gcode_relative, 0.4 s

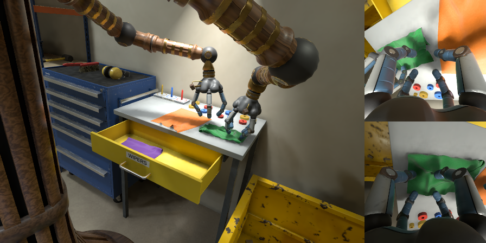R 742 -190 891, -7 17 -98, 39 91 13, 70, tips 0 -45 179, 44 0 179, 0 45 179, -45 0 179. L 710 -37 938, -3 -20 -98, -61 78 -14, 69, tips 0 44 179, 44 0 178, 0 -44 179, -44 0 179. Base. Camera -140 -637 1342, 67 62 -41, 70 -71 8

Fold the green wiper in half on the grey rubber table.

T1 G91 G1 X-0.2 Y-0.1 Z-1.9 A0.0 B0.0 C0.0 S70.0
T2 G91 G1 X0.3 Y0.3 Z0.1 A0.0 B0.0 C0.0 S68.4
